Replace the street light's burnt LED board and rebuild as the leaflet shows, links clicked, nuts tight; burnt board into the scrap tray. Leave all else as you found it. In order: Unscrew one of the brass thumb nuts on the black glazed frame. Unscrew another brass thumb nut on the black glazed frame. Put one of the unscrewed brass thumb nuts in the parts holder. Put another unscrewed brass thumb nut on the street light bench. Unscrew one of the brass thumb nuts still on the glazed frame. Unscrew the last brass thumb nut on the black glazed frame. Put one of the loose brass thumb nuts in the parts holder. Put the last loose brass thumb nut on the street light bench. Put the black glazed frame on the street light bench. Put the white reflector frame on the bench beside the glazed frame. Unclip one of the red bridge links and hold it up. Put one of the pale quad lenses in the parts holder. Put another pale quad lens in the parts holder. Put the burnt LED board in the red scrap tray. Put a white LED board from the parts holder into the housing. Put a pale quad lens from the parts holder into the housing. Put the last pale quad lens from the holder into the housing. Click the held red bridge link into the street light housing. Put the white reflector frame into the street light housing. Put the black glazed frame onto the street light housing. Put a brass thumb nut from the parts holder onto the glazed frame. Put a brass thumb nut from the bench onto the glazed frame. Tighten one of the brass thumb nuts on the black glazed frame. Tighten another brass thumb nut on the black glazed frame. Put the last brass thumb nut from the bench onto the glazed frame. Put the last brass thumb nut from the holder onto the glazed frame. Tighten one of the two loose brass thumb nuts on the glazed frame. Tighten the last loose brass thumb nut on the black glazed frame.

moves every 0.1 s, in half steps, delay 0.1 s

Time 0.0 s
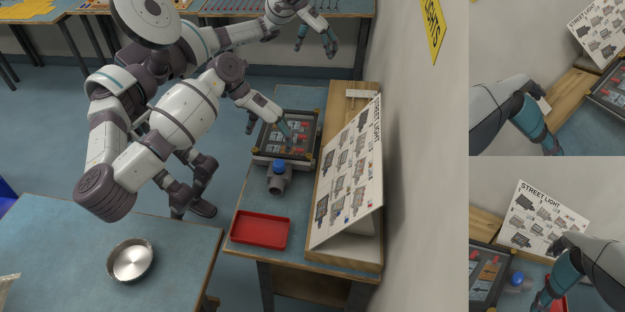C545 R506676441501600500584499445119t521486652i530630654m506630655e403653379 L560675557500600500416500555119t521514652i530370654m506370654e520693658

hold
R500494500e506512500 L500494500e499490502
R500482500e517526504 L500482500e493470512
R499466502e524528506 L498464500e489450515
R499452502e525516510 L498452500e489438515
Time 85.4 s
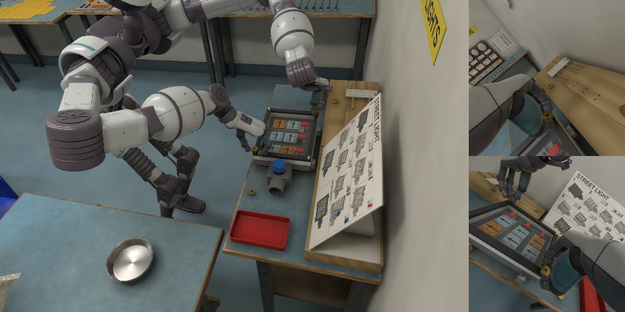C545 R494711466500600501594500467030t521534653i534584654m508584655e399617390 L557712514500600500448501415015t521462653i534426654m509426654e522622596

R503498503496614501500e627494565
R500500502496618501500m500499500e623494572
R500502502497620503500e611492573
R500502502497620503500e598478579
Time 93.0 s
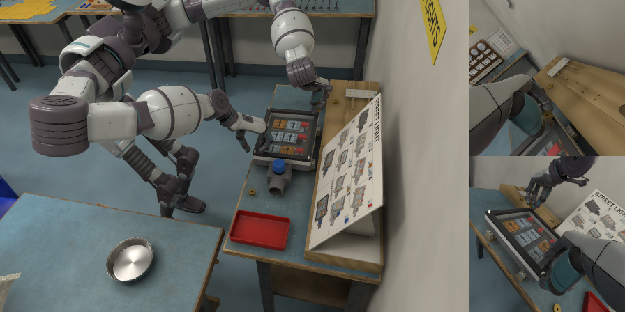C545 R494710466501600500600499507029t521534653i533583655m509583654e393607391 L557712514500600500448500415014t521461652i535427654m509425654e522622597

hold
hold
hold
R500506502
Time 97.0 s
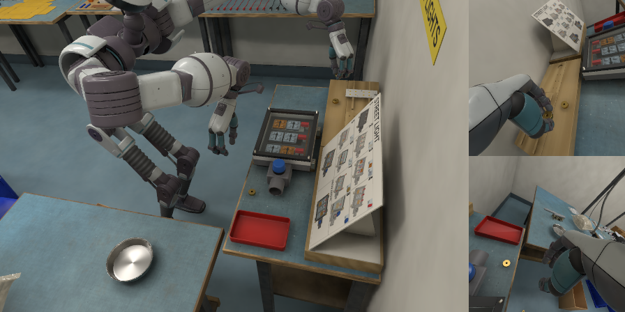C545 R471699460501600500437501422034t521531653i533585655m509585654e420604404 L587705559501600501465500594015t522462652i533426654m509426654e503634664

R464502488500580502500e467512475 L503568505500574500500
R460502487500590502500 L500570498500568500500
R457502484500600502500 L500556498500550502500
R454500482500606502500 L499542496502530501500
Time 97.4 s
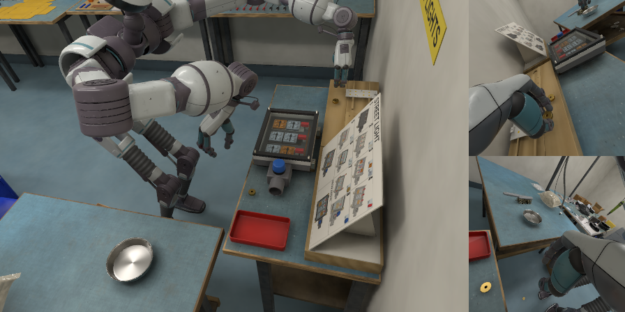C545 R464699458501600500405501468034t521531653i533585655m509585654e414606400 L588718561501600500514500599015t521462652i533426654m509426654e509645654

R452500481502608500500 L498532499
R451500483502606500500 L498522500
R451500485502602501500e367532453
R460500489502590501500e377542463
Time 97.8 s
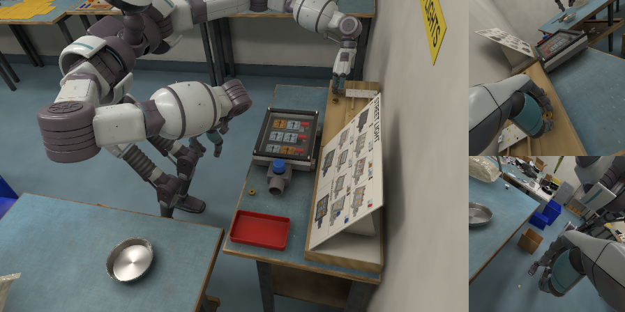C545 R455699455501600499406502534034t521531653i533585655m509585654e393613389 L588725560500600501527499596015t521462652i533426654m509426654e512649649

R471500491502570500500e394552471
R482502494502544500500
R493502496502520500500
hold
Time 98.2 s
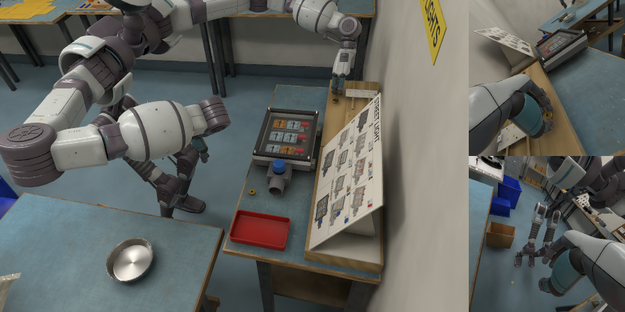C545 R447699452501600499442501582034t521531653i533585655m509585654e372621384 L588726560500600501527499596015t521462652i533427654m509426654e512649649

hold
hold
Lt502490497i499508497m500502499
Lt501500500i500501500m500501500
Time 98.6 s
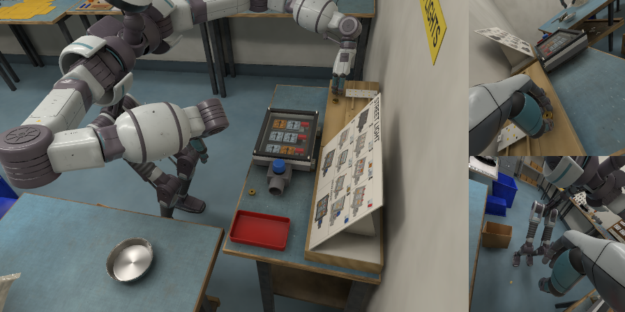C545 R447699452501600500444501583034t521531653i533585655m509585654e370621383 L588726560500600501527499596015t521462652i533427654m509426654e512649649

Lt500501500i500499500m500499500
hold
Lt500500499i499499500m500498500
Lt500501500m500498500
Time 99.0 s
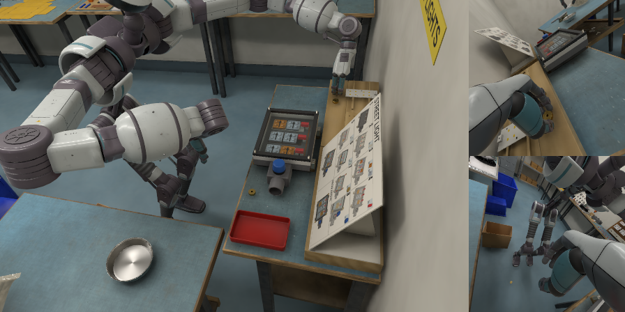C545 R447699452501600500444500583034t521531653i533585655m509585654e370621383 L588726560500600501527499596019t521464653i533425655m509425654e512649649

Lt500504500i499495500m500494500
Lt500508501i500489500m500489500
Li501489499
Lt501503500i501494500m500495500
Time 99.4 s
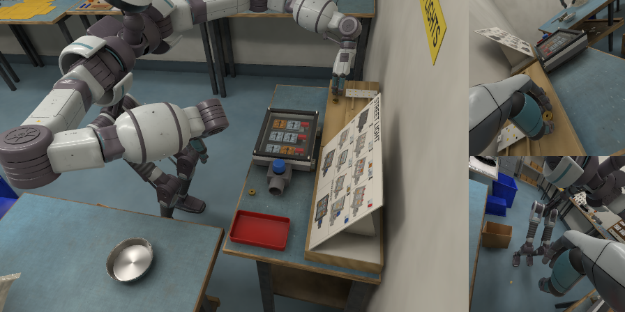C545 R447699452501600500444500583034t521531653i533585655m509585654e370621383 L588726560500600501527499596028t521468653i532420655m509419654e512649649

Lt501499500
Lm500501500
L500490500i501501500
L500470500t500499500e500482502
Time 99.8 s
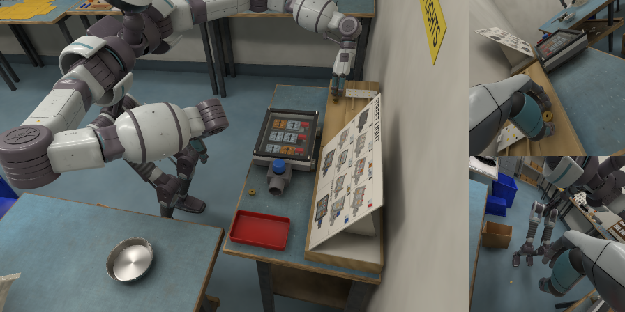C545 R447699452501600500444501583034t521531653i533585655m509585654e370621383 L588726560500600501527499596035t521470653i533414655m509414654e512649649

L500452498500498500500e499474504
L497442495500494500500e495474512
L492428492500486500500e489466521
L486410487500478500500e483460531
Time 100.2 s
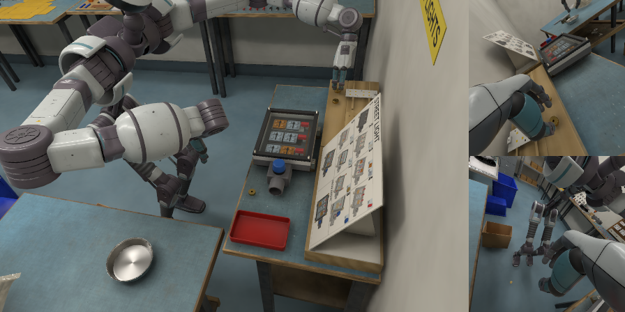C545 R447699452501600500444500583034t521531653i533585655m509585654e370621383 L587716560500600501524499597035t521469653i534414655m509414654e511645650

L476392477498472500500e478450536
L461396468500468500500e476448537
L452394454500466500500
L441406447498466500500
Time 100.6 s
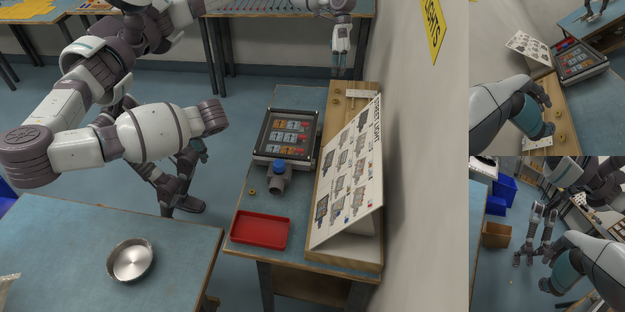C545 R447699452501600500444500583034t521531653i533585655m509585654e370621383 L583697555501600501506499600034t521469653i534414655m509414654e507635657

L438412441498468500500
L436412442500468500500e483446513
L436412442500468500500e485442506
L434410440498468500500e491446496
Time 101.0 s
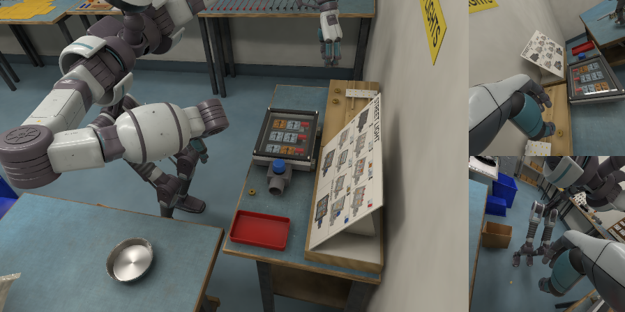C545 R447699452501600500444500583034t521531653i533585655m509585654e370621383 L568675542501600501479499598034t521469653i534414655m509414654e504625661

L437414444498468500500e492446492
L444422448498470500500e494446485
L452436456500476500500e496452483
L465452466500482500500e498464484
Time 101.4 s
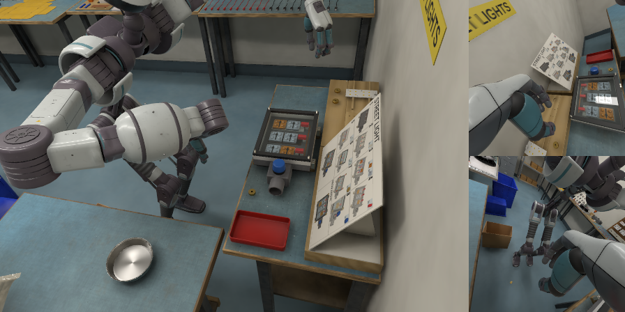C545 R447699452501600500444500583034t521531653i533585655m509585654e370621383 L556658531501600500458500591034t521469653i534414655m509414654e502613660

L479470481500488500500e499476488
L492488492
hold
hold
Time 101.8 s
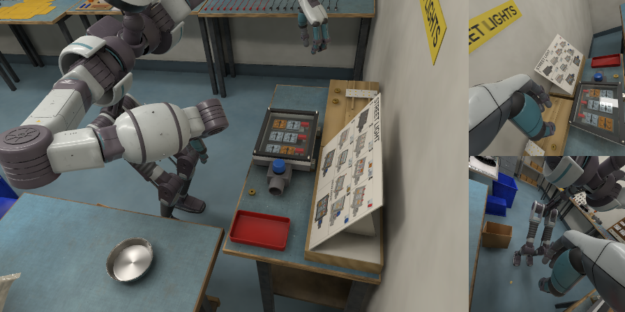C545 R447699452501600500444500583034t521531653i533585655m509585654e370621383 L552652527501600500451500587034t521469653i534414655m509414654e501607657

hold
hold
B500502499
B499506498
L500500502 B497510496
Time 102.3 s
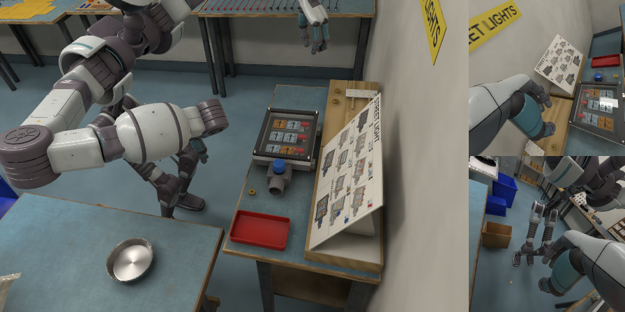C545 R447699452501600500444500583034t521531653i533585655m509585654e370621384 L552652527501600500452500588034t521469653i534414655m509414654e502607658

B496515495
B495519494
B494523492
B493526490
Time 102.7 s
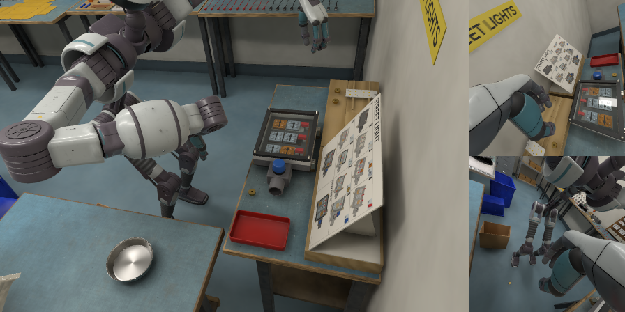C545 R447699457501600500445500584034t521531653i533585655m509585654e369621389 L552652530501600500453500588034t521469653i534414655m509414654e504607661

B492529489
B492531489
B491534488
B491536487
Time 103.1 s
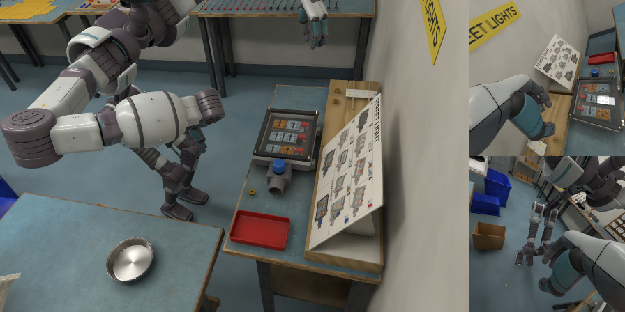C545 R445699466501600500448500585034t521531653i533585655m509585654e366621401 L553652537501600500456500590034t521469653i534414655m509414654e509607669

B491538487
B490539486
B490539486
B490539486
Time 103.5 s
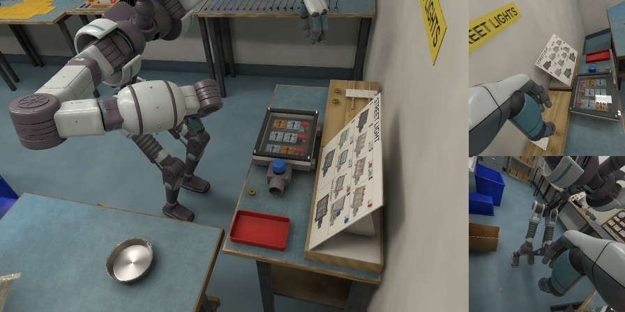C545 R445699480501600500451500587034t521531653i533585655m509585654e362621418 L555652546501600500459500591034t521469653i534414655m509414654e516607680

B490539486
B490539486
B490537487
B491535488
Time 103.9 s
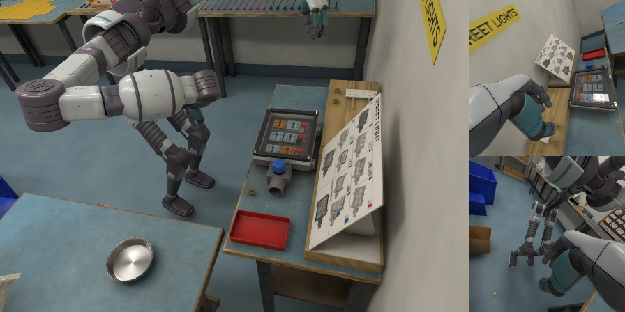C545 R444699493501600500455501589034t521531653i533585655m509585654e359621434 L557652554501600500463500593034t521469653i534414655m509414654e524607690

B492533488
B492531489
B493527490
B494524491
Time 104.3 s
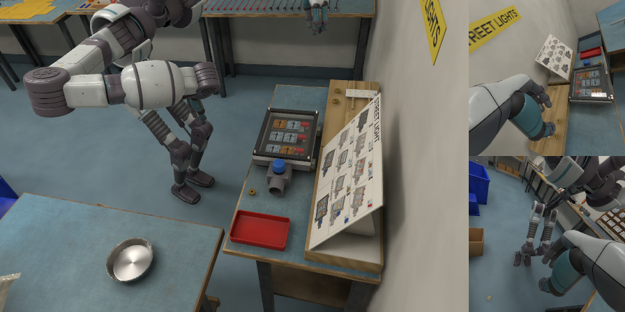C545 R444699505501600500458501591034t521531653i533585655m509585654e357621449 L559652562501600500466500594034t521469653i534414655m509414654e530607699

B495520493
B496516494
B497512496
B498508497
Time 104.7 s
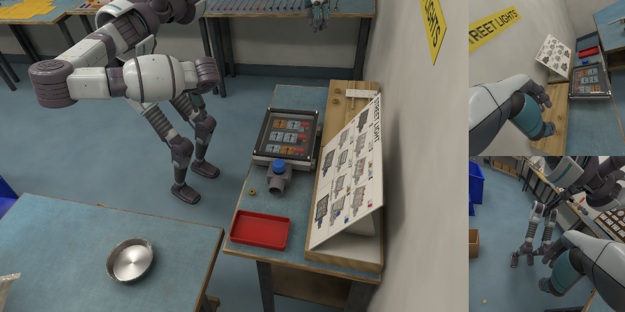C545 R445699512501600500460501592034t521531653i533585655m509585654e357621458 L561652567501600500468500595034t521469653i534414655m509414654e535607704

B499504499
hold
hold
R493526498
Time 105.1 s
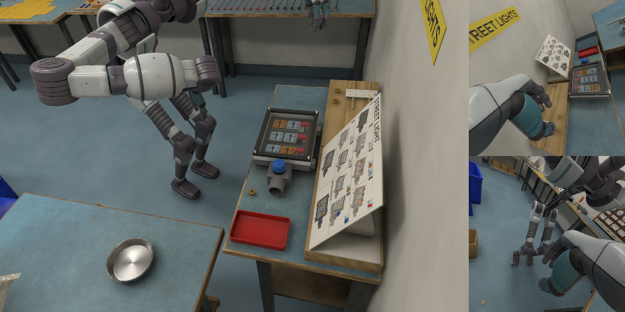C545 R445699514501600500460501592034t521531653i533585655m509585654e357621460 L561652568501600500469500595034t521469653i534414655m509414654e536607705

R487554499
R480586501
R475604500e497536495
R471618499e501536496
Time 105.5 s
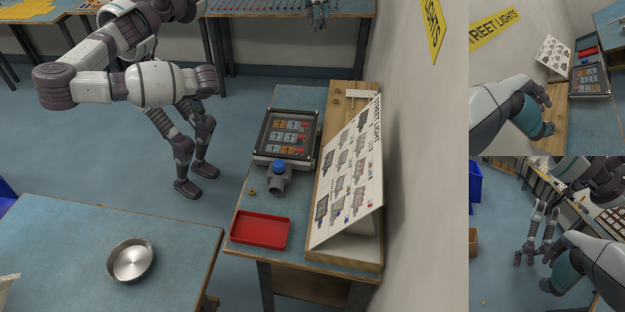C545 R443706513501600500460500592034t521531653i533585655m509585654e356625460 L561652568501600500469500595034t521469653i534414655m509414654e536607705

R470622497e501536496
R468624498500498500500e507540494
R471622499e509544496
R472622497e511542495
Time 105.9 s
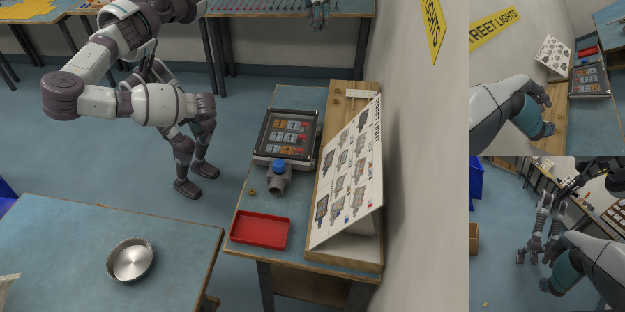C545 R436735513500600500460500592034t521531653i533585655m509585654e357634459 L561653568501600500469500595034t521469653i534414655m509414654e536608705

R470624495e520542497
R471624493e524544498
R474624488e522548499
R477624483e525552500
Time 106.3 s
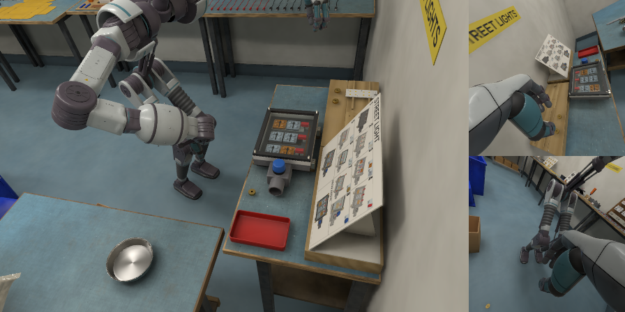C545 R431761512500600500460500591034t521531653i533585655m509585654e362643458 L561652568501600500469500595034t521469653i534414655m509414654e536607705

R479622481e532556502
R481622480e534556504
R482624478e532560506
R484624475e535566510
